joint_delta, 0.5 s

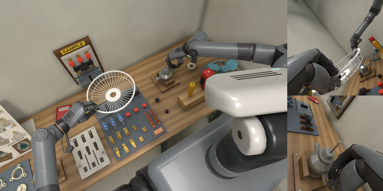R joints 32 74 -49 104 81 -39 -12, 573 -281 108, 0 0 -100, 73 69 0, 16, tips 16 29 123, 25 62 125, 6 62 124, -13 42 57. L joints -3 55 3 112 127 -58 -69, 490 209 230, 24 -64 -73, -25 68 -69, 0, tips 17 -42 123, 24 -54 124, 6 -51 124, -14 -43 57. Torso joints 722. Base. Camera 58 140 928, 47 -18 -87, -50 -86 -9

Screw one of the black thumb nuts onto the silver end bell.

R485502474526336526728485t502514496i499491497m500495498r500499500 L502499500499501500500501t509454468i497532478m501527480r500500500 T499
